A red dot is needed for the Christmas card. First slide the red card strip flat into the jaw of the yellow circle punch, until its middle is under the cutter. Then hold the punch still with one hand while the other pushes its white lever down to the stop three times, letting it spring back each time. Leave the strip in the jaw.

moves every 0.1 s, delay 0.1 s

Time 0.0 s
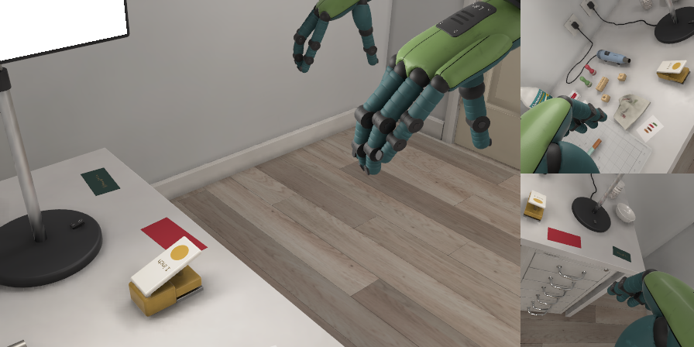C530 R533576472499600500402499481096t515488623i521606624m504606625r487607622l472604602e600559546 L540561366501600500598499520096t515512623i521394624m504394625r487393622l472396602e628550328

hold
Lt507496501i500497499m500499500
Lt537474501i501491496m500491499r500496499
Lt557443487i503475486m500478495r499487495l497496497
Lt549419466i505470479m500462483r497472485l494491493
Lt509414453i504473478m500465480r496470480l490484486
Lt485440464i503485485m500479484l491484485
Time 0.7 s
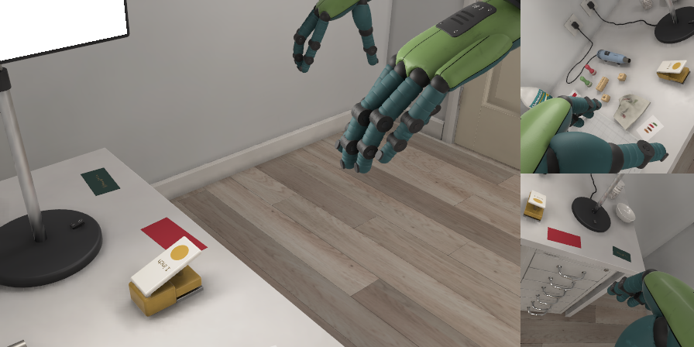C530 R533576472499600500402499481096t515488623i521606624m504606625r487607622l472604602e600559546 L540561366501600500598499520072t574458611i524372612m504369619r486378616l469393601e628550328

Lt480469481i501495495m501492492r498491492l495493492
Lt488490494i501497497m501500499l498498497
Lt496503506i501506505m500529519r500512510l499502501
Lt492512514i502518514m500585516r503561521l502525513
Lt485518517i502525517m501605474r506598492l511566504
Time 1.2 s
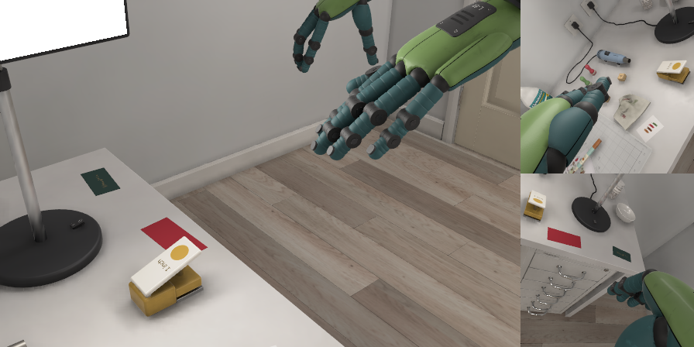C530 R533576472499600500402499481096t515488623i521606624m504606625r487607622l472604602e600559546 L540561366501600500598499520025t558399577i527362603m505356610r483360603l462383592e628550328

Lt477517512i502518511m501574444r506585449l516576470
Lt482510505i501511505m501525448r503540440l511548450
Lt491506502i500506503m500502477
Lt497503500m500499493l502499485
Lt500503501m500500497l501499495
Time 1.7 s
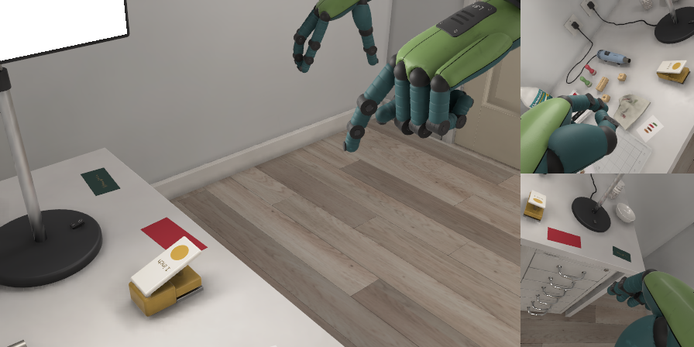C530 R533576472499600500402499481096t515488623i521606624m504606625r487607622l472604602e600559546 L540561366501600500598499520000t533419594i529388620m505460566r490463561l478463559e628550328

Rt507504501i500503499m500501500 Lt500502500i500501500l500500498
Rt537527501i501509496m500509499r500504499 Lm500500499l500500499
Rt557557487i503525486m500522495r499513495l497504497
Rt549581466i505530479m500538483r497528485l494509493
Rt509586453i504527478m500535480r496530480l490516486
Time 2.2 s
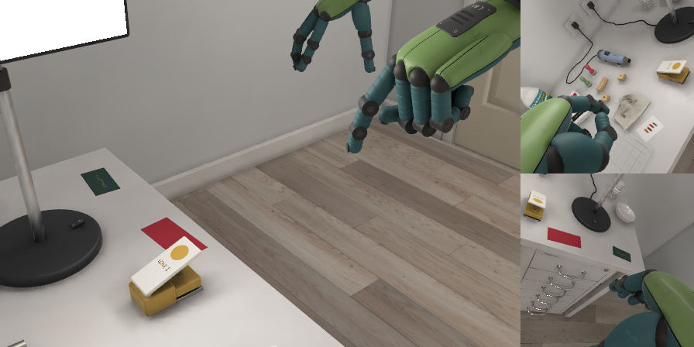C530 R533576472499600500402499481088t553514623i522616620m504617624r487612620l471605602e600559546 L540561366501600500598499520000t533422594i529390621m505460564r490462559l478463554e628550328

Rt485559465i503515485m501521484r496520484l491516485
Rt479529483i501505495m501508492r498509492l495507492
Rt488509496i501503497m500500499l498502497
Rt496497506i501494505m500471518r500489509l499499501
Rt491489513i502482514m500417514r503442522l502475513
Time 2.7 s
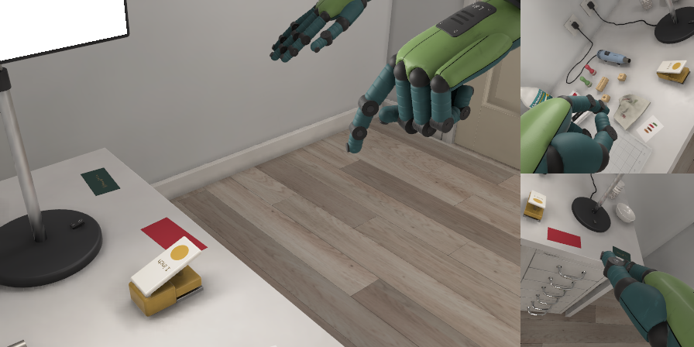C530 R533576472499600500402499481029t560601576i526639602m505650606r483643600l462618591e600559546 L540561366501600500598499520000t533422594i529390621m505460564r490462559l478463554e628550328

Rt484483516i502475517m501395472r506403494l511434505
Rt478485511i502482511m501427442r507414451l516423471
Rt482490505i501489505r502457440l511452450
Rt491495501i500494503l507487461
Rt497497499m500500493
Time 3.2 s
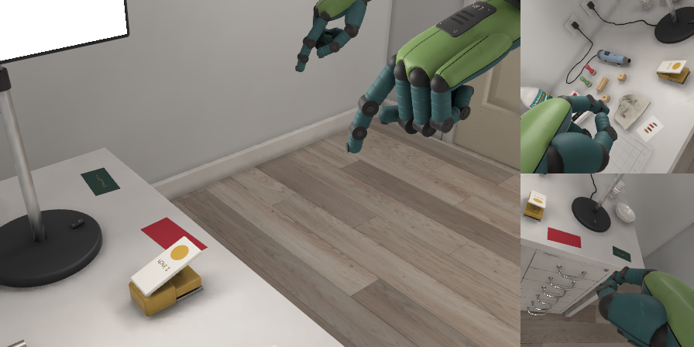C530 R533576472499600500402499481000t538584594i529615619m505540578r489538580l474539582e600559546 L540561366501600500598499520000t533422594i529390621m505460564r490462559l478463554e628550328

Rt501497501m500501495r500501497l501501496
R493505493499499501500t501497501i500499500m500501496 L495507504502500500500
R483513483498498504500t500498501 L488517510505500501500
R475520474497497506500 L482526515507501502500
R471523469496497507500 L479530517508501502500
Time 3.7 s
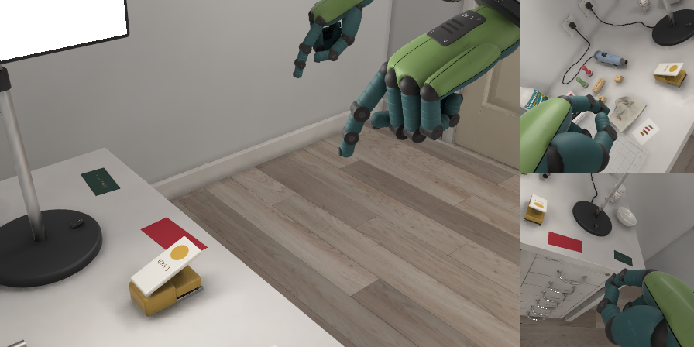C530 R530579469497600498402497480000t533578595i529610621m505540564r490538559l478538555e599560543 L538564368500600503598499520000t533422594i529390621m505460564r490462559l478463554e628552330

R468524467496497507500 L478532519509501502500
R467525466496497508500 L477533520509501502500
R468525467496497508500 L477533519509500502500
R468526467496497508500 L477533519510500503500
R467525467496497508500 L476533519510501503500
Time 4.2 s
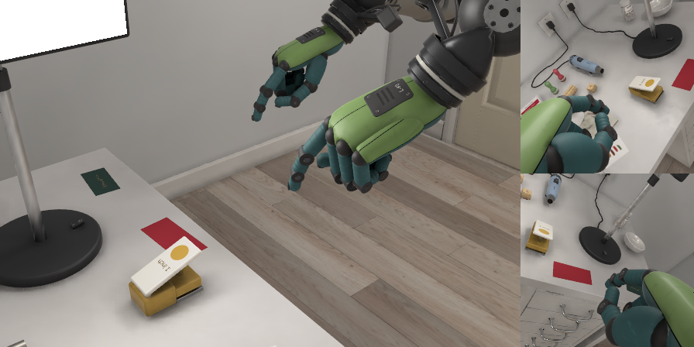C530 R512591451485598491405483475000t533578595i529610621m505540564r490538559l478538555e595567528 L526582379498598519598499518000t533422594i529390621m505460564r490462559l478463554e625560339

R468524467495496509500 L477532518509501503500
R468525467495496509500e492502466 L476533519509500502500
R468526467496497508500 L475534517508500502500
R470526466496498507500 L474532513507500503500
R474528466497498506500 L473531508505500502500
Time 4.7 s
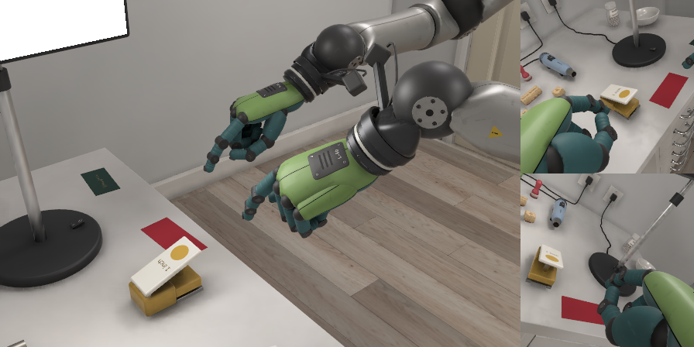C530 R494605433473595483410469470000t533578595i529610621m505540564r490538559l478538555e591569509 L513600390495593535599499516000t533422594i529390621m505460564r490462559l478463554e621566351

R481528469498499504500 L474527503503500501500
R488525475 L477520499
R494516483 L485512498500499501500
R498507492500500501500 L493505499
hold
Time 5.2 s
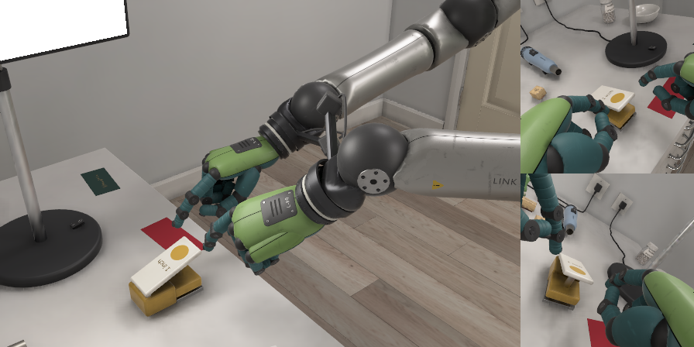C530 R485618418468593479412463470000t533578595i529610621m505540564r490538559l478538555e588565486 L502613393494591541599499516000t533422594i529390621m505460564r490462559l478463554e612563363

hold
R499500500 L499500499
R497503498 L498505499
R496505496 L496509499
R496507494 L495511499
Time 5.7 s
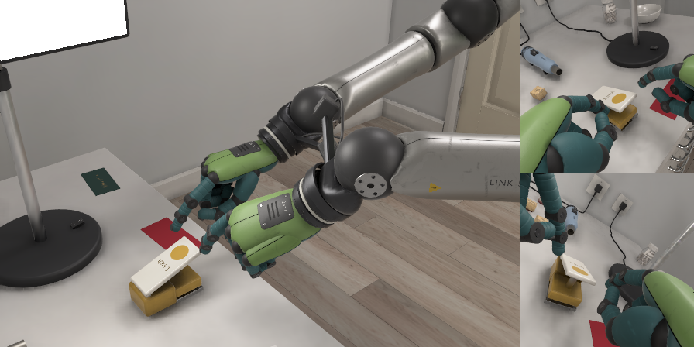C530 R484619417468592479412463469000t533578595i529610621m505540564r490538559l478538555e588564484 L501614392494591540599500516000t533422594i529390621m505460564r490462559l478463554e612563364

R497506494 L494511500
R499504494 L494510501
R500502496 L495507502
R501501496e498497499 L496503503
R502501497e498498501 L496502503
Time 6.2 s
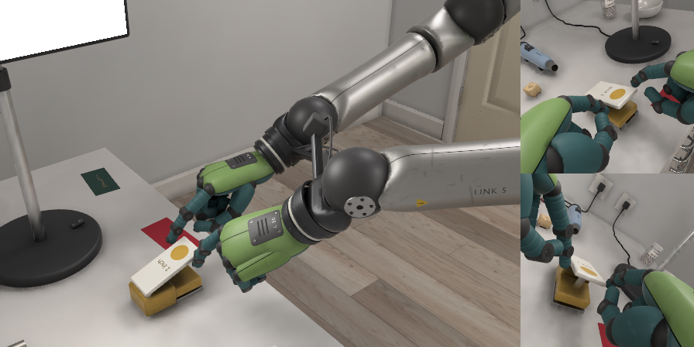C530 R483622415468592479412463469000t533578595i529610621m505540564r490538559l478538555e587561478 L498620393494591540599499516000t533422594i529390621m505460564r490462559l478463554e608560369

R502501498e499499502 L497501503
R503501497 L498500503
L498500502
hold
hold
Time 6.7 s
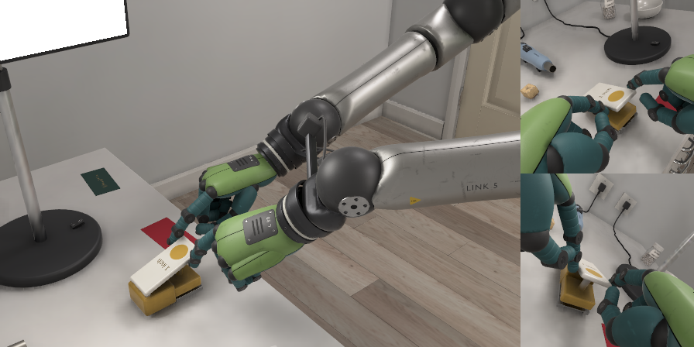C530 R484622414468592480412463470000t533578595i527611621m505540564r490538559l478538555e587560478 L497620394494591540599500516000t533422594i528391622m505460564r490462559l478463554e607558371

Li502498499
Ri502499501 L500500502
hold
R502500497i503498501
R505501496 L502500501i503498499
R507501494 L505500499
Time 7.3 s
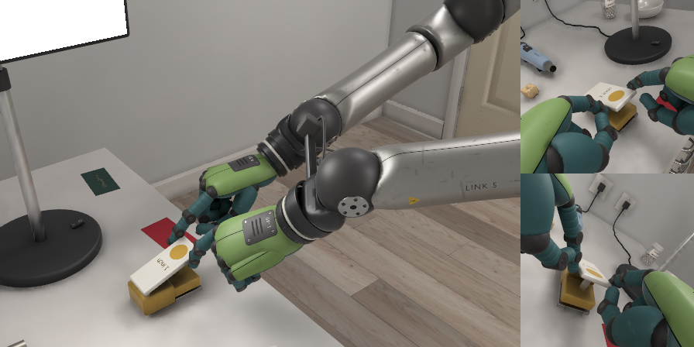C530 R484622413468592480412463470000t533578595i527611621m505540564r490538559l478538555e587560478 L497620394494591540599500517000t533422594i527391621m505460564r490462559l478463554e607558371

R510500492i504498500 L508500497
R512500491 L511500496i504499500
R514500489 L514500494
R517500487i505498500 L517500493i505499500
R519500485 L519500491e519511478
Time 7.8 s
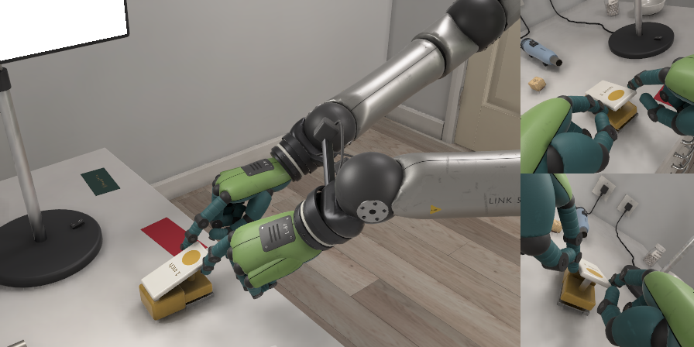C530 R490622410467592480412463471000t533578595i527610621m505540564r490538559l478538555e589565480 L502620390493591540598500517000t533422594i527390621m505460564r490462559l478463554e612564365

R520500485 L520500491
R521500484 L520500490
R521500484i505498501 L519500490i505499499
R520500484e506507501 L518500491
R519500485 L517500492
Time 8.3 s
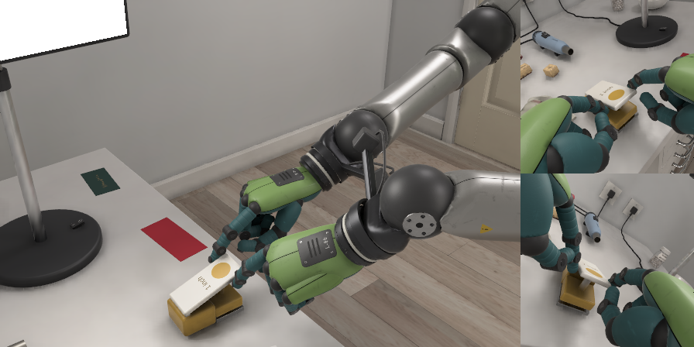C530 R500622403467592480412463471000t533578595i528610621m505540564r490538559l478538555e594571482 L512620383493592540598500518000t533422594i528390621m505460564r490462559l478463554e623570354

R516500487 L515500494
R514500488 L512500495i505499500
R511500490 L509500497
R509500492 L507500499i506500500
R506500494
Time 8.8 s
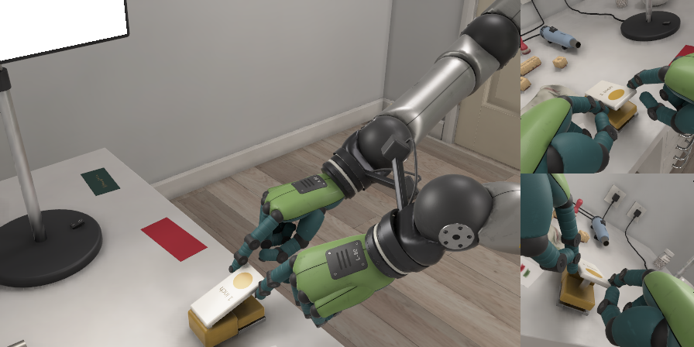C530 R506622399467592480412462471000t533578595i528610621m505540564r490538559l478538555e597574481 L519620378492591540598500518000t533422594i528390622m505460564r490462559l478463554e630572348

Ri505498500
L500500503i506499499
hold
L500500504i506497498
R502500497 L500500504i505498498
R500500499 L502500501
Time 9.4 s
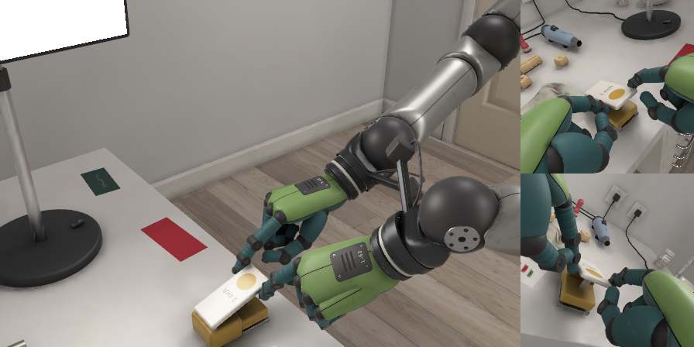C530 R507622398467592480412463471000t533578595i528610621m505540564r490538559l478538555e598574481 L520620378493591540598500518000t533422594i529390621m505460564r490462559l478463554e631572347

R497500502i506498501 L505499498i505499499
R494500508501498499500i505498501 L512495495499501500500
R491501514502500498500 L518492492497498499500i502500500
R487501521503501498500i498500500 L513493493494493498500i497501501
R485501525503501497500i495502500 L504495497491489498500i495501501
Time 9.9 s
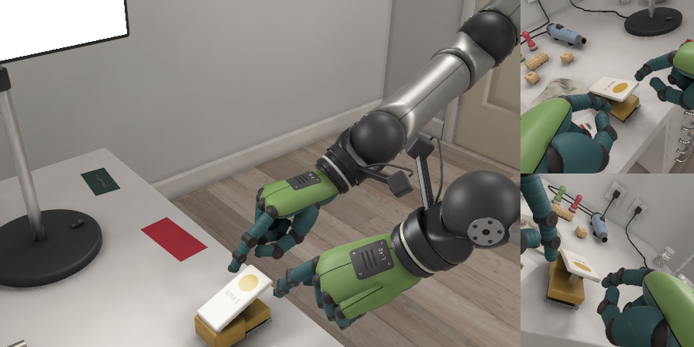C530 R504622402469593481411465470000t533578595i534608622m505540564r490538559l478538555e596573483 L525618375492593537598500521000t533422594i534389620m505460564r490462559l478463554e635573343

R482502529504502496500 L499496500488487498500
R481502529504502496500 L498496499488486498500
R480504530503502497500 L497495499488486498500
R479505529502501498500 L497496500488486498500
R479508525 L497496500488486498500
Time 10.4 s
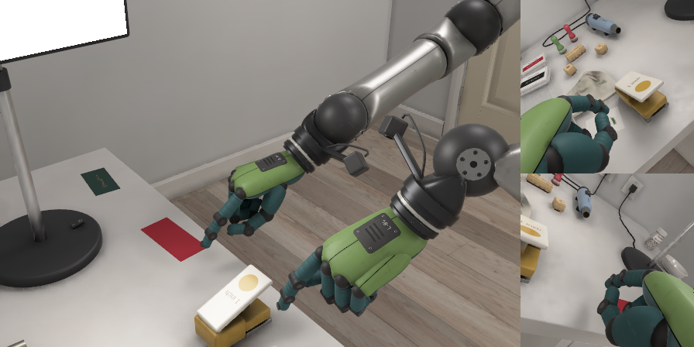C530 R494624418475596487408472471000t533578595i529610622m505540564r490538559l478538555e591569488 L524616373489598514590503544000t533422594i529390621m505460564r490462559l478463554e634575348

R480509521501501499500 L496496499489486498500
R484508517 L497497499490488498500
R487506513 L498498500492491498500
R493504508 L499498500495495499500
hold
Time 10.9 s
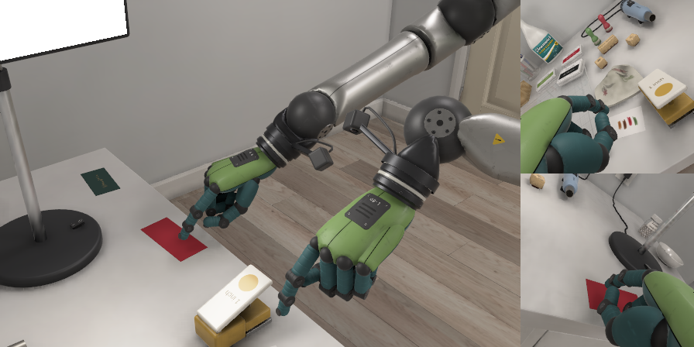C530 R485628428476596489408474472000t533578595i529610622m505540564r490538559l478538555e587564487 L523614373492599494579510561000t533422594i529390621m505460564r490462559l478463554e627575356

hold
hold
hold
Lt500507508i498501501m500500501
Lt497526523i493502502m500499504r500499501
Lt491562532i492505503m501499506r500500502l501500501
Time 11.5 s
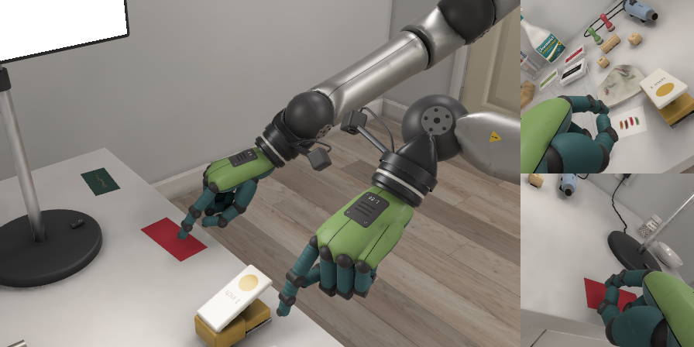C530 R485628428476596489408474472000t533578595i529610622m505540564r490538559l478538555e587564487 L523614372492599493578510561000t533426599i528390622m505460564r490462559l478463554e626575357

Lt486569522i491504502m501498508r500499505l501500502
Lt487556507i493503501m501497507r500499504l501499504
Lt491530497i495501500m500498504
Lt495518496r500499501
Lt497510497r500499501
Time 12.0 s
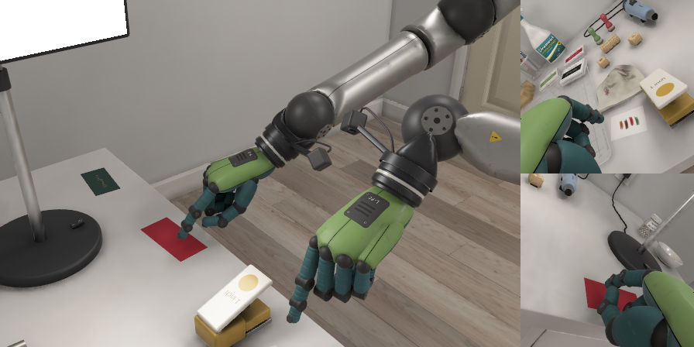C530 R485628428476596489408474472000t533578595i529610622m505540564r490538559l478538555e587564487 L523614372492599493578510561063t517504625i516394624m506457574r490461564l479462558e626575357

R500501500 Lt499499500i500503501r500499502l500499501
R500505500 Lt500490501i500508502
R500510500 Lt500486500i500511502
R500510499 Lt500489496i500512499
R500508500 Lt500491491i500511494
